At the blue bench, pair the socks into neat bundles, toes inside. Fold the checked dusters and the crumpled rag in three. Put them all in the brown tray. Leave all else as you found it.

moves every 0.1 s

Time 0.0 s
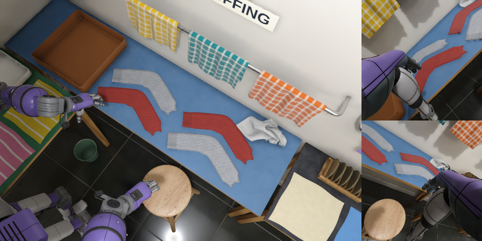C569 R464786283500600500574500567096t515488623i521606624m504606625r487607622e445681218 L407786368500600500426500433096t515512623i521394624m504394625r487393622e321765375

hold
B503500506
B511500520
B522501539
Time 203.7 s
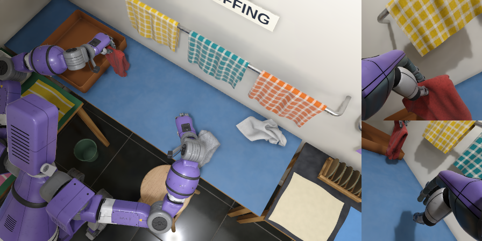C569 R502792353495596527483472595026t515526625i521567625m504568625r488568621e483792263 L426773438520592535453540421002t515463625i521446627m505447627r487452623e331757401

B506500500
B505500500
B503500500
B502500500
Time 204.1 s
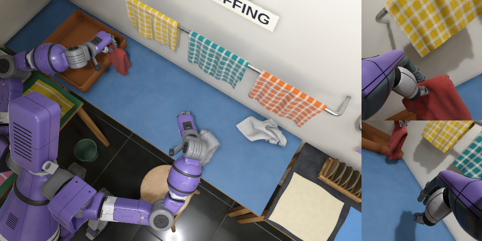C569 R503792355495596527483472595026t515526625i521567625m504568625r488568621e484792264 L427773440520592535453540421002t515463625i521446627m505447627r487452623e332757403

hold
B503500500
B505500500
B508500500
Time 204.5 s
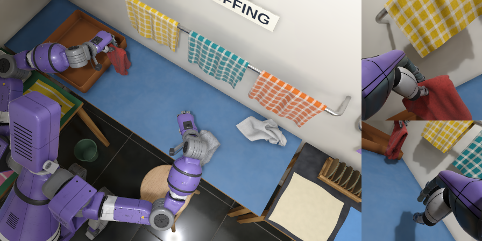C569 R504792356495596527483472594026t515526625i521567625m504568625r488568621e485792265 L428773441520592535453540421002t515463625i521446627m505447627r487452623e333757404

B509500500
B509500500
B508500500
B506500500
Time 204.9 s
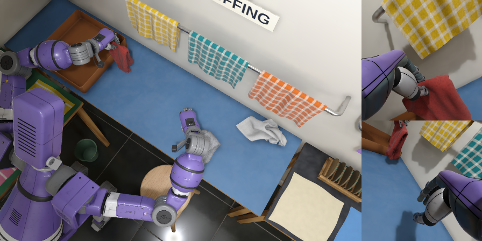C569 R506792359495596527483472595026t515526625i521567625m504568625r488568621e487792268 L430773444520592535453540421002t515463625i521446627m505447627r487452623e335757407

hold
hold
hold
R492499504 L495496503
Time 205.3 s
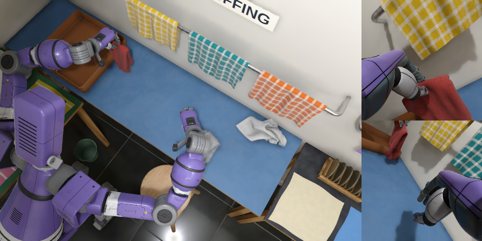C569 R506792359495596527483472595026t515526625i521567625m504568625r488568621e487792269 L430773444520592535453540421002t515463625i521446627m505447627r487452623e336757408

R483498509 L490493507501499499500e493504502
R473496513 L483489511502498498500e490509504
R469495515 L480487514502497498500e487505502
R468495517 L478486516502497499500
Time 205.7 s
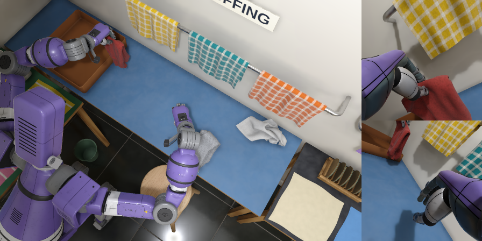C569 R497790364495596527483473595026t515526625i521567625m504568625r488568621e488792271 L425769449521591537456543421002t515463625i521446627m505447627r487452623e331759409

R469495516 L478487517503497499500
R470495516 L478489518503498499500
R472495515 L478492520503498498500
R475495514 L478496521502498498500
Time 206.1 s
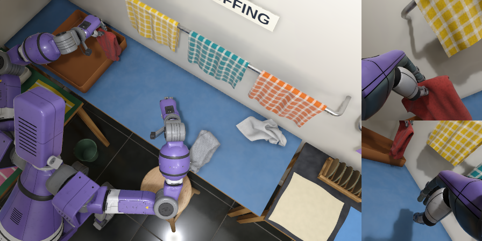C569 R484788371495596527483473595026t515526625i521567625m504568625r488568621e488792276 L416764456521589541459546421002t515463625i521446627m505447628r487452623e325760409

R478495513500499500500 L478499523501498499500
R480496512 L478500524501498500500
R482496512500499500500 L477500526e485505499
R484496511500499500500 L476500527501499499500e486503499
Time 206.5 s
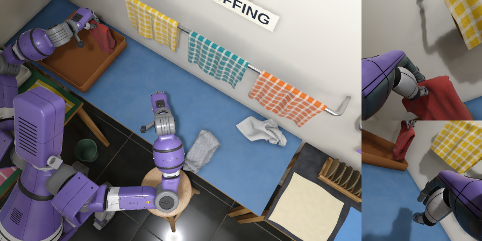C569 R476787376495596527482473594026t515526625i521567625m504568625r488568621e488791282 L407764466520588543461547421002t515463625i521446627m505447628r487452623e319763409

R485496510 L475500528e486505499
R485495510500499500500 L475501529e488505499
R486496510500498501500 L476501528501499500500
R487496510 L475500529
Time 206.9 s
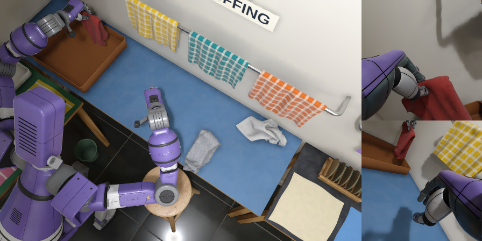C569 R470785380494596527480473594026t515526625i521567625m504568625r488568621e488790287 L396764478521588544463548421002t515463625i521446627m505447628r487452623e314765408

R486496510501499500500 L475500529
R486496510e499495510 L476500528501499499500
R486496510500499500500 L476500527
R486495510 L478501526
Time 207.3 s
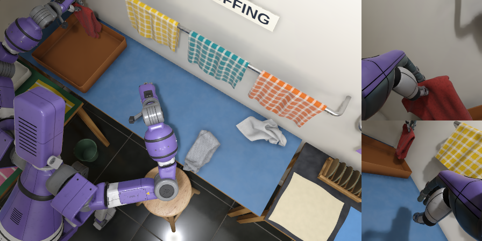C569 R464783384494596527479472594026t515526625i521567625m504568625r488568621e487789292 L386764490521587544464549421002t515463625i521446627m505447628r487452623e312767409

R485496510500499500500 L480501525501499500500
R485496510500499500500 L483503523e502499500
R484496511 L484505521
R483495511 L485513520501500499500
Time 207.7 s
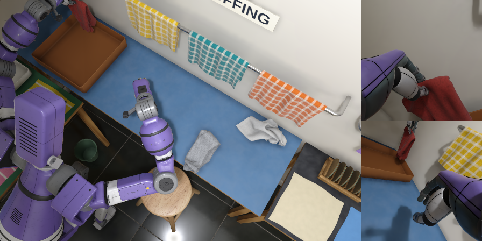C569 R458781389494596527478473594026t515526625i521567625m504568625r488568621e486787298 L379766500520587545464549421002t515463625i521446627m505447628r487452623e313767409

R483496512 L487522520
R483496511 L489527519
R485497510 L492527517
R488497508 L494523513
